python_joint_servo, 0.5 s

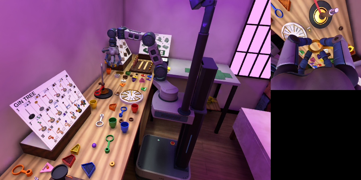R joints 55 -58 19 74 -1 87 80, 560 -115 279, 1 0 -100, 25 -97 0, 44, tips 0 -31 156, 30 0 156, 0 32 156, -32 0 156. Torso joints 589. Base. Camera 90 1104 802, 18 -84 -51, -97 -24 4
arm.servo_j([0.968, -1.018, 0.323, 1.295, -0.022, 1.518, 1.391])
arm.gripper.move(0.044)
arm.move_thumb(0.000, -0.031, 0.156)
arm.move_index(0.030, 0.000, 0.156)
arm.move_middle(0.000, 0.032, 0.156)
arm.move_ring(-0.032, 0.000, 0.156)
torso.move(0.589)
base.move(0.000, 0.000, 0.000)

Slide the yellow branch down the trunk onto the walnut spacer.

arm.servo_j([0.789, -1.070, 0.291, 1.155, 0.021, 1.694, 1.579])
arm.gripper.move(0.029)
arm.move_thumb(0.000, -0.009, 0.146)
arm.move_index(-0.002, 0.000, 0.139)
arm.move_middle(0.000, -0.001, 0.139)
arm.move_ring(0.001, 0.000, 0.139)
